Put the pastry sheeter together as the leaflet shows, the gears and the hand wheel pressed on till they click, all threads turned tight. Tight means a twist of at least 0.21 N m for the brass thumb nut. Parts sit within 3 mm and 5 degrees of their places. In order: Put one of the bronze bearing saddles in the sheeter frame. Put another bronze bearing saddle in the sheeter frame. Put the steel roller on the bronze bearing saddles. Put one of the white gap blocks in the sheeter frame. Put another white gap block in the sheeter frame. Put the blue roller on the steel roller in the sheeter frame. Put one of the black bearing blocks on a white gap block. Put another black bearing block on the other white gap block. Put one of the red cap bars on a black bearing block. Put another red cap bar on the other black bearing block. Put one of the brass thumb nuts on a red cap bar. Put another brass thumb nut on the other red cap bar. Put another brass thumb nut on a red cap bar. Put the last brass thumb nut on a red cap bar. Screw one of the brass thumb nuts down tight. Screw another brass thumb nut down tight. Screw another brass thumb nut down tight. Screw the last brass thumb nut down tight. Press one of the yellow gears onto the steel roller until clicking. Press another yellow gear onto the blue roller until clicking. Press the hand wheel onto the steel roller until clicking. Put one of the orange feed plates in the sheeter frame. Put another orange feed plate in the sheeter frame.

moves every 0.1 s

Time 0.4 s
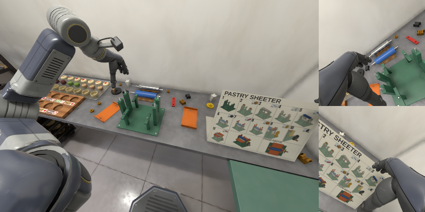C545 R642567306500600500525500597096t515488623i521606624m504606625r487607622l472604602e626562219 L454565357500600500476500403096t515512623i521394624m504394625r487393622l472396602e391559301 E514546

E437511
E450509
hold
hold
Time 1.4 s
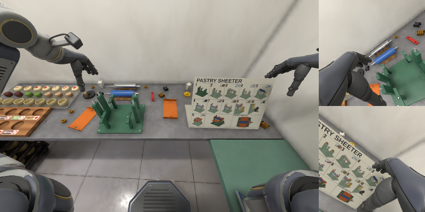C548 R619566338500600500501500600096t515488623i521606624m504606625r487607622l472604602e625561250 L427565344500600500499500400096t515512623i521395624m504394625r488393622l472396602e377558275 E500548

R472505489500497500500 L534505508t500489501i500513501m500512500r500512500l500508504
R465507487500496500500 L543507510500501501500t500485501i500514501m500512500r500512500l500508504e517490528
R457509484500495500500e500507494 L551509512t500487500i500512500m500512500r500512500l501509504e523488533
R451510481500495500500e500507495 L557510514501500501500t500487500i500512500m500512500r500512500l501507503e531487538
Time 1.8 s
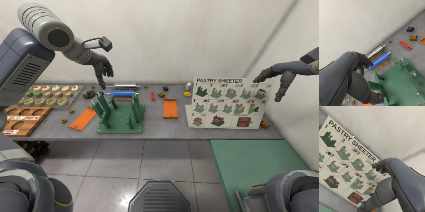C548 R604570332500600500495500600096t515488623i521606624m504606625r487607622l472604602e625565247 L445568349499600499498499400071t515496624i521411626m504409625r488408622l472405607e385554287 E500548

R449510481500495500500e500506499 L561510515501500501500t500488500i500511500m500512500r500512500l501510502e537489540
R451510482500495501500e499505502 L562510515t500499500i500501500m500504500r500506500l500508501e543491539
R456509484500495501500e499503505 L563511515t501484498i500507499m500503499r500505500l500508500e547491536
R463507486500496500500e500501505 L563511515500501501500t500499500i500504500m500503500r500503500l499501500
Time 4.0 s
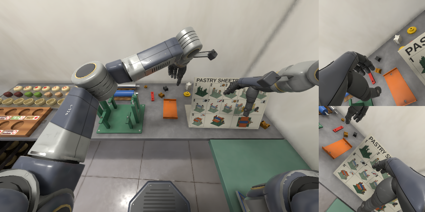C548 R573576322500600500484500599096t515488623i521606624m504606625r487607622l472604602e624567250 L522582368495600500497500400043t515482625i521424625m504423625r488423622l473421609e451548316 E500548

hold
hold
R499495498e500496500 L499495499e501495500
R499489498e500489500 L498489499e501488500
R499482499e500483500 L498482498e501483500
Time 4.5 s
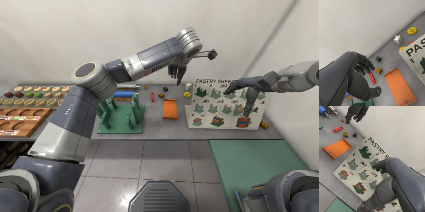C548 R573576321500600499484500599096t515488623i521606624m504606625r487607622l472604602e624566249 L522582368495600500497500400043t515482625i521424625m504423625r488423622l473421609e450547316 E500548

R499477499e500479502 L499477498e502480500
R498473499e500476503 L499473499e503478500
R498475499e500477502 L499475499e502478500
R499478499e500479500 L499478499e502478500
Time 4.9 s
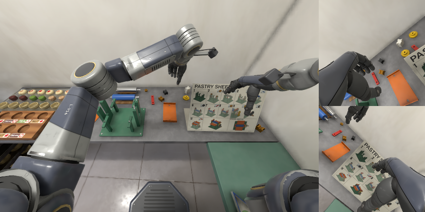C548 R573574322500600499484500599096t515488623i521606624m504606625r487607622l472604602e624565250 L522580368495600500497500400043t515482625i521424625m504423625r488423622l473421609e451547316 E500548

R499480499e500481500 L499480499e501480500
R499478499e500480501 L499479499e501480500
R499477498e500479501 L499478498e501479500
R499478498e500479500 L498478498e501479500
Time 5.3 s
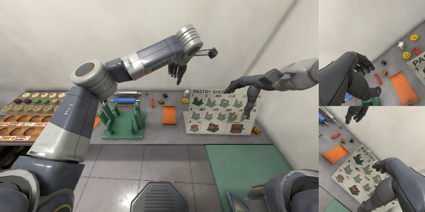C548 R573574322500600499484500599096t515488623i521606624m504606625r487607622l472604602e624564250 L522580368495600500497500400043t515482625i521424625m504423625r488423622l473421609e451546316 E500548

R499479499e500480500 L498479499e501481500
R499480499e500480501 L499480499e502481500
R499483499e500483501 L499483499e502482500
R499488499e500488499 L499488499e501486501
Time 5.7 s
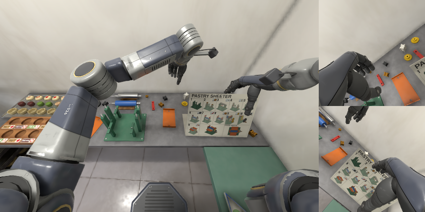C548 R573574321500600499484501599096t515488623i521606624m504606625r487607622l472604602e624565250 L522580368495600500497500400043t515482625i521424625m504423625r488423622l473421609e451547316 E500548

Le500493501
hold
hold
hold
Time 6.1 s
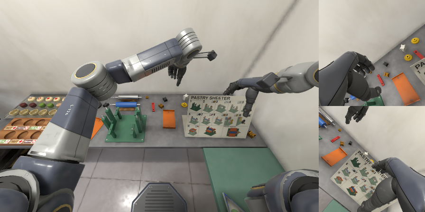C548 R573576322500600499484500599096t515488623i521606624m504606625r487607622l472604602e624567249 L522582368495600500497500400043t515482625i521424625m504423625r488423622l473421609e450548316 E500548

hold
B500500499
B502501494
B505501485
B509502475
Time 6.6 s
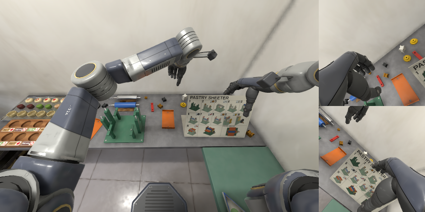C548 R573576322500600500484500599096t515488623i521606624m504606625r487607622l472604602e624567250 L522582368495600500497500400043t515482625i521424625m504423625r488423622l473421609e451548317 E500548

R499500500 B512502467
B515503459
B518504451
B521504443
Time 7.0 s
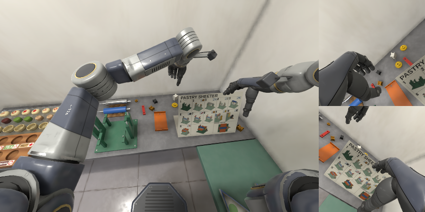C548 R573576322500600499484501599096t515488623i521606624m504606625r487607622l472604602e624567249 L522582368495600500497500400043t515482625i521424625m504423625r488423622l473421609e451548316 E500548

B523504436
B524504431
B526505427
L499499498 B528505424
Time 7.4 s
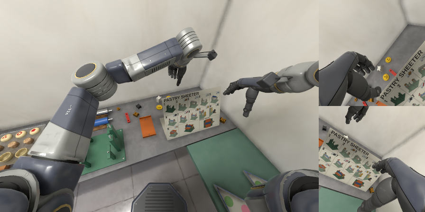C548 R573576322500600500484500599096t515488623i521606624m504606625r487607622l472604602e624567249 L523582368495600500497500400043t515482625i521424625m504423625r488423622l473421609e451548316 E500548

B529505421
B529504420
B529504419
B528505420
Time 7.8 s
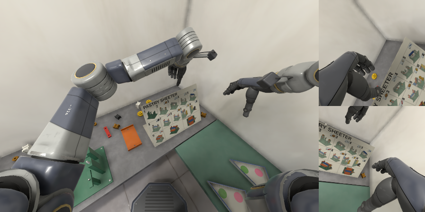C548 R573576321500600499484500599096t515488623i521606624m504606625r487607622l472604602e624567249 L522582368495600500497500400043t515482625i521424625m504423625r488423622l473421609e451548316 E500548

B528505422
B527505425
B525504429
B523504434
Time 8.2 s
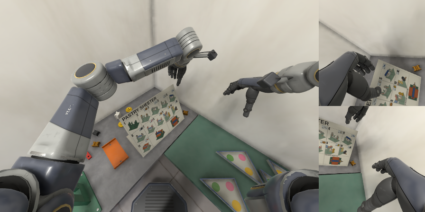C548 R573576321500600499484500599096t515488623i521606624m504606625r487607622l472604602e624567249 L522582368495600500497500400043t515482625i521424625m504423625r488423622l473421609e451548316 E500548

B521504440
B519504447
B516503455
B514503463
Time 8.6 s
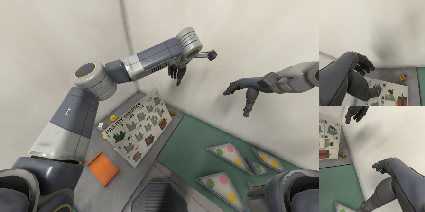C548 R573576321500600499484500599096t515488623i521606624m504606625r487607622l472604602e624567249 L522582368495600500497500400043t515482625i521424625m504423625r488423622l473421609e450548316 E500548

B510502471
B507501480
B504501490
hold
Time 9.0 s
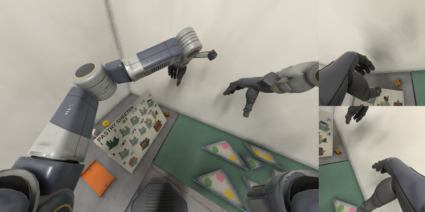C548 R573576321500600500484500599096t515488623i521606624m504606625r487607622l472604602e624567249 L522582368495600500497500400043t515482625i521424625m504423625r488423622l473421609e450548316 E500548

hold
hold
hold
hold
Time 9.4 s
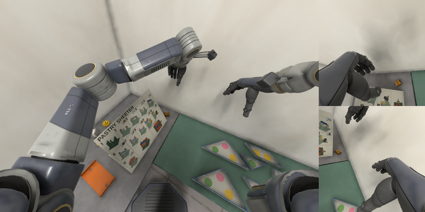C548 R573576321500600500484500599096t515488623i521606624m504606625r487607622l472604602e624567249 L522582368495600500497500400043t515482625i521424625m504423625r488423622l473421609e450548316 E500548

L499510499
L498522500
L497532500
L498541500
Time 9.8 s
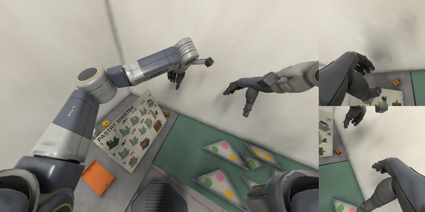C548 R573576321500600499484500599096t515488623i521606624m504606625r487607622l472604602e624567249 L522591368495600500497500400043t515482625i521424625m504423625r488423622l473421609e449553317 E500548

L498550501500499500500e499525502
L498557501e500525501
L499561501e498528499
L498562501e500532498
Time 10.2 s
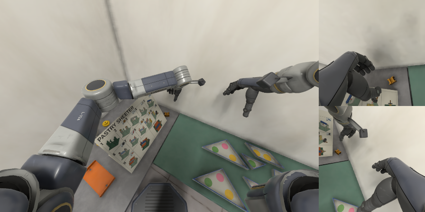C548 R573576321500600499484500599096t515488623i521606624m504606625r487607622l472604602e624567249 L522615369495600500498500400043t515482625i521424625m504423625r488423622l473421609e448564317 E500548

L498561501501499500500e505530497
L498560501e505529495
L498554501e508526495
L497547501
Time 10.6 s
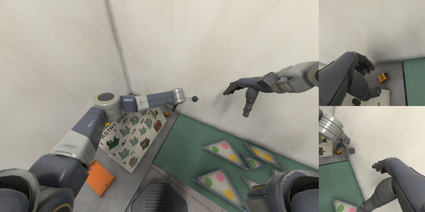C548 R573576321500600500484500599096t515488623i521606624m504606625r487607622l472604602e624567249 L521642370495600500499500400043t515482625i521424625m504423625r488423622l473421609e450577315 E500548

L494536507500499500500
L490528514
L486521521
L483517525
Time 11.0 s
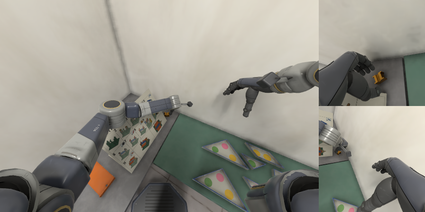C548 R573576321500600500484500599096t515488623i521606624m504606625r487607622l472604602e624567249 L518655377494600500499500400043t515482625i521424625m504423625r488423622l473421609e452584313 E500548

L487517519
L492516510
L497510503
hold
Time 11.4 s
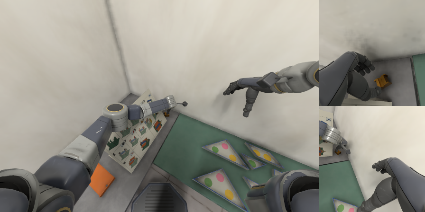C548 R573576321500600499484500599096t515488623i521606624m504606625r487607622l472604602e624567249 L514662382494600500499500400043t515482625i521424625m504423625r488423622l473421609e455587312 E500548

hold
hold
L498506499
L498513498
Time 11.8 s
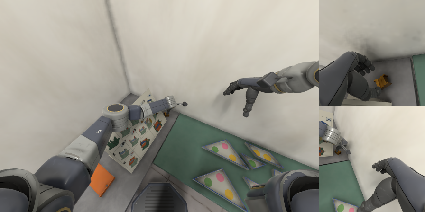C548 R573576321500600500484500599096t515488623i521606624m504606625r487607622l472604602e624567249 L514662383495600500499500400043t515482625i521424625m504423625r488423622l473421609e455587312 E500548

L499518497e508505496
L499519498
L499516499501500500500
L499512498
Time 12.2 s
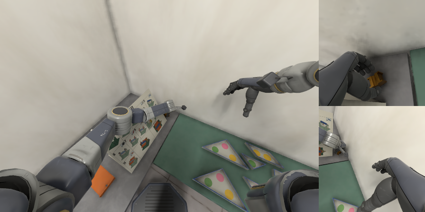C548 R573576321500600499484500599096t515488623i521606624m504606625r487607622l472604602e624567249 L514671382494600500499500400043t515482625i521424625m504423625r488423622l473421609e458590310 E500548

L498506498
hold
hold
Lt501492500i500508500m500507500
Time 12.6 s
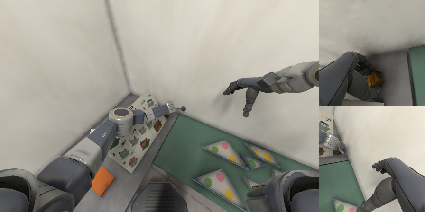C548 R573576321500600499484500599096t515488623i521606624m504606625r487607622l472604602e624567249 L514673382495600501499501400043t515482625i521424625m504423625r488423622l473421609e459591309 E500548

Lt501488500i500513500m500513500
hold
hold
Lt501493499i500505500m500504500
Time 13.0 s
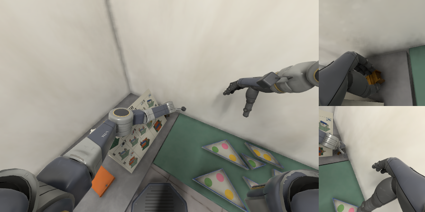C548 R573576321500600499484500599096t515488623i521606624m504606625r487607622l472604602e624567249 L514673382495600501499501400025t516474625i521434626m504434626r488423622l473421609e459591309 E500548

Lt501489498i500506499m500506499
Lt501485497i500508499m500508499
Lt501482495i500510497m500509497
Lt501479493i500511496m500510496
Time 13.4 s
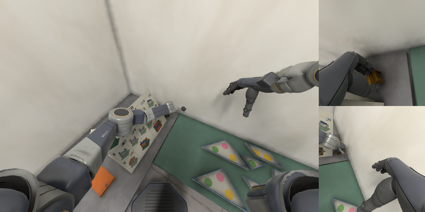C548 R573576321500600500484500599096t515488623i521606624m504606625r487607622l472604602e624567249 L514673382495600501499501400022t517473625i521435626m504436626r488423622l473421609e459591309 E500548

L499500499t501477492i499512495m500510495
hold
hold
L499489498
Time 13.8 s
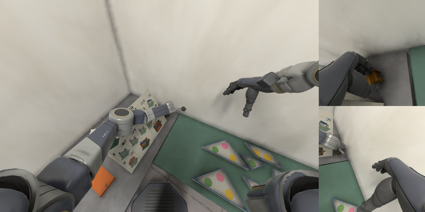C548 R573576321500600499484500599096t515488623i521606624m504606625r487607622l472604602e624567249 L514673382494600500499500400022t517473625i521435625m503436626r488423622l473421609e459591309 E500548

L499478498
L498467499
L498459497500502499500
L497450494500504499500e475478510
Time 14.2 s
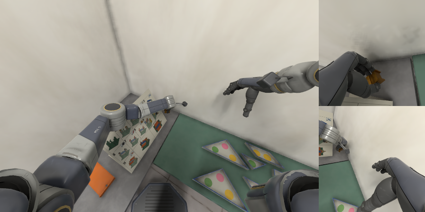C548 R573576321500600499484500599096t515488623i521606624m504606625r487607622l472604602e624567249 L514658381495600501497501400022t517473625i521435625m503436626r488423622l473421609e452586312 E500548

L494446490500507500500e472473510
L492444484500511501500e467473507
L490443479499515500500e463474504
L487445474499520500500e459476500
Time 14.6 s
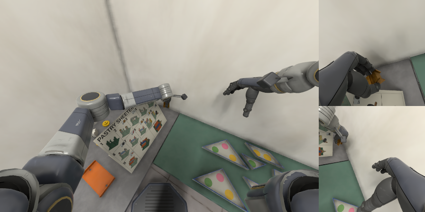C548 R573576321500600499484500599096t515488623i521606624m504606625r487607622l472604602e624567249 L510633374495600502479501402022t517473625i521435625m503436626r488423622l473421609e437575315 E500548

L484448470499524500500e455477495
L483451466499527500500e453479490
L482453463500529500500e456482487
L482456462500530500500e461486485
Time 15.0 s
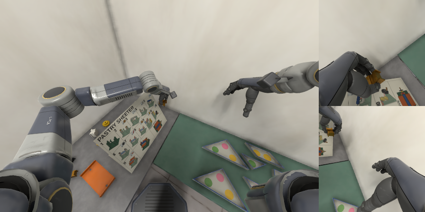C548 R573576321500600499484500599096t515488623i521606624m504606625r487607622l472604602e624567249 L503613360496600504442501419022t517473625i521435625m503436625r488423622l473421609e417566312 E500548

L483459464499529500500e465487484
L485464468499525500500
L487469473499521500500
L490475480499517500500
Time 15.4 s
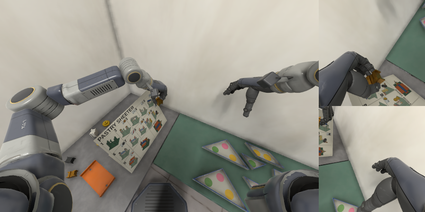C548 R573576321500600499484500599096t515488623i521606624m504606625r487607622l472604602e624567249 L497598347497600505418500443022t517473625i521435625m503436625r488423622l473421609e405561306 E500548

L493482485500513500500
L497490491500507499500
hold
hold
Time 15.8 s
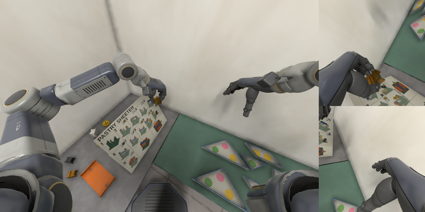C548 R573576322500600499484500599096t515488623i521606624m504606625r487607622l472604602e624567249 L496595345498600505413501451022t517473625i521435625m503436625r488423622l473421609e402561304 E500548

hold
L499499499
hold
B497503503
B492508507
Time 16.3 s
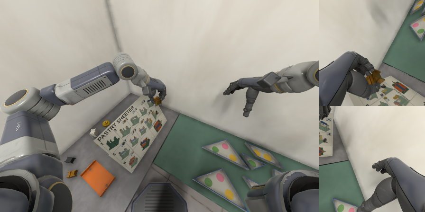C548 R573576321500600499484501599096t515488623i521606624m504606625r487607622l472604602e624567249 L496595345498600505413500451022t517473625i521435625m503436625r488423622l473421609e402561304 E500548

L498498498500500500500 B485514512
B479520517
B473525522
B468530526
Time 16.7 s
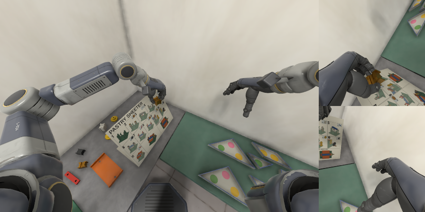C548 R572576321500600499484501599096t515488623i521606624m504606625r487607622l472604602e623566248 L495595344498600505413500451022t517473625i521435625m503436625r488423622l473421609e401561303 E500548

L498499498 B464534529
B460538533
B456541536
L499499498 B453543538
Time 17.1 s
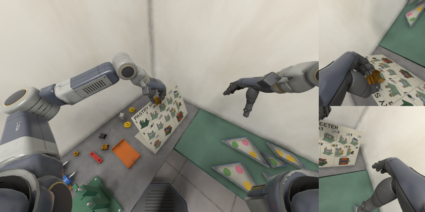C548 R573576321500600499484501599096t515488623i521606624m504606625r487607622l472604602e624567248 L496595344498600505413500451022t517473625i521435625m503436625r488423622l473421609e402561303 E500548

B451545540
B449546542
B448547542
B448547541
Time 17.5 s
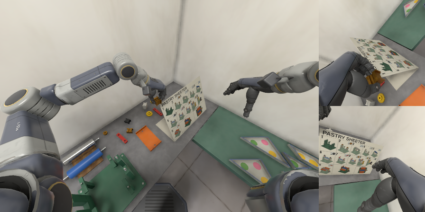C548 R573576321500600499484501599096t515488623i521606624m504606625r487607622l472604602e621567248 L496595344498600505413500451022t517473625i521435625m503436625r488423622l473421609e398561299 E500548

B449547541
B451545540
B453543538
B456540536
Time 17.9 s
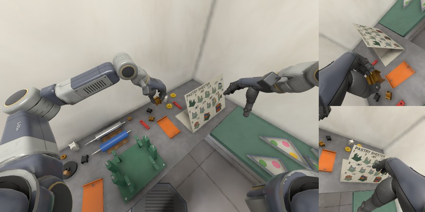C548 R573576321500600499484501599096t515488623i521606624m504606625r487607622l472604602e625567249 L496595345498600505413501451022t517473625i521435625m503436625r488423622l473421609e403561304 E500548

B460537533
B465533529
B470529525
B475524521
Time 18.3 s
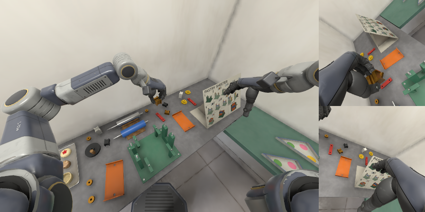C548 R573576322500600500484500599096t515488623i521606624m504606625r487607622l472604602e625567250 L496595345498600505413501451022t517473625i521435625m503436625r488423622l473421609e403561305 E500548

B480519516
B486513511
B492507507
hold
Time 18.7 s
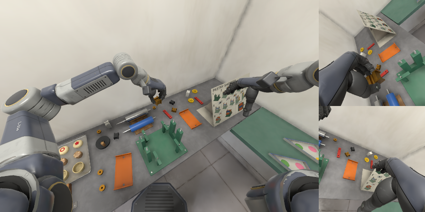C548 R573576322500600500484500599096t515488623i521606624m504606625r487607622l472604602e625567250 L496595345498600505413501451022t517473625i521435625m503436625r488423622l473421609e403561305 E500548

hold
hold
hold
hold
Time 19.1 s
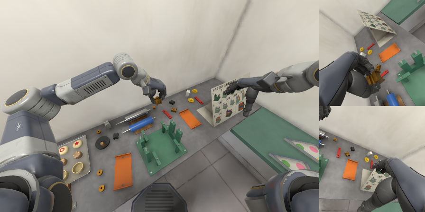C548 R573576321500600499484501599096t515488623i521606624m504606625r487607622l472604602e624567249 L496595345498600505413500451022t517473625i521435625m503436625r488423622l473421609e402561304 E500548

hold
hold
hold
hold
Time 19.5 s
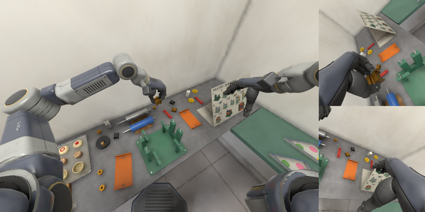C548 R573576321500600500484500599096t515488623i521606624m504606625r487607622l472604602e624567249 L496595345498600505413500451022t517473625i521435625m503436625r488423622l473421609e402561304 E500548

hold
L506504495
L513510490500501500500
L520515486501502500500
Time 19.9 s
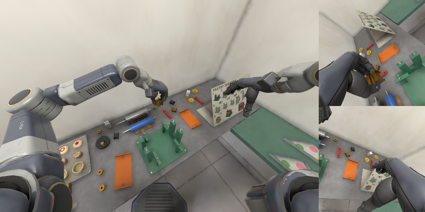C548 R573576321500600499484500599096t515488623i521606624m504606625r487607622l472604602e624567249 L499598343498600505413500452022t517473625i521435625m503436625r488423622l473421609e404562305 E500548

L526519484501502500500
L532523482500503500500e521505512
L535527480500503501500
L535529479501503501500
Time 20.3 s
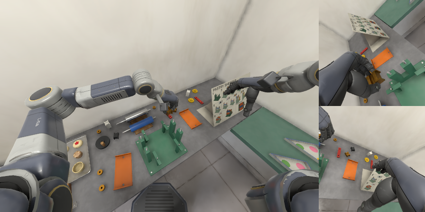C548 R573576321500600499484500599096t515488623i521606624m504606625r487607622l472604602e624566249 L512608336497600505411500455022t517473625i521435625m503436625r488423622l473421609e413564310 E500548

L531530481
L522531486500502499500
L512530491
L504526495e506511500
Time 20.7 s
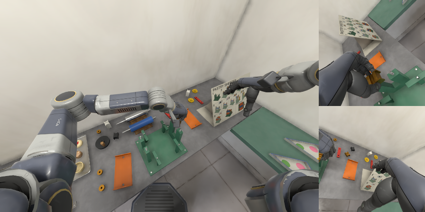C548 R573576321500600499484500599096t515488623i521606624m504606625r487607622l472604602e624566249 L522622330497600505409500458022t517473625i521435625m503436625r488423622l473421609e421572313 E500548

L500520498e502508499
L499510499
L499502499
hold
hold
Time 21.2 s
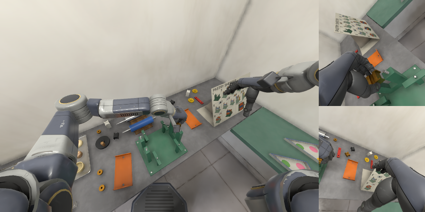C548 R573576321500600499484500599096t515488623i521606624m504606625r487607622l472604602e624567249 L523628330497600506409500458022t517473625i521435625m503436625r488423622l473421609e422574312 E500548

L499500498
L500501498
L500502498
L500503499
